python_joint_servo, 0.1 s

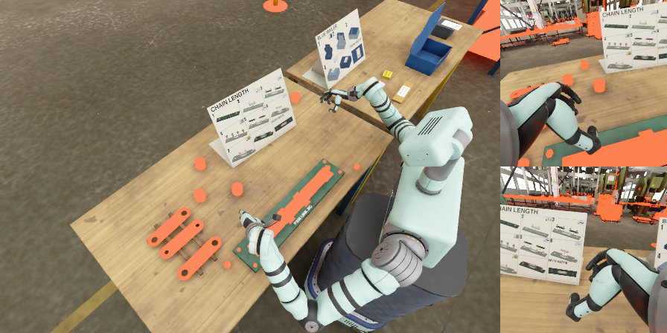R joints 20 56 27 131 93 -110 110, 467 -351 1051, 37 53 -76, 82 -58 0, 32, tips 13 8 92, 13 70 92, 5 36 62. L joints 34 44 6 112 101 -104 71, 510 236 972, -10 -58 -81, -99 9 6, 32, tips 13 -9 92, 13 -70 92, 5 -36 62. Torso joints 209. Base. Camera 318 645 1916, 27 -52 -81, -89 -47 0
right.servo_j([0.345, 0.969, 0.464, 2.280, 1.619, -1.924, 1.928])
right.gripper.move(0.032)
right.move_thumb(0.013, 0.008, 0.092)
right.move_index(0.013, 0.070, 0.092)
right.move_middle(0.005, 0.036, 0.062)
left.servo_j([0.587, 0.773, 0.100, 1.955, 1.764, -1.807, 1.237])
left.gripper.move(0.032)
left.move_thumb(0.013, -0.009, 0.092)
left.move_index(0.013, -0.070, 0.092)
left.move_middle(0.005, -0.036, 0.062)
torso.move(0.209)
base.move(0.000, 0.000, 0.000)

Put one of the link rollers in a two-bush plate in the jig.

right.servo_j([0.344, 0.969, 0.465, 2.281, 1.620, -1.924, 1.928])
right.gripper.move(0.033)
right.move_thumb(0.013, 0.007, 0.092)
right.move_middle(0.005, 0.037, 0.061)
left.servo_j([0.652, 0.717, 0.067, 1.858, 1.588, -1.755, 1.311])
left.move_index(0.013, -0.071, 0.093)
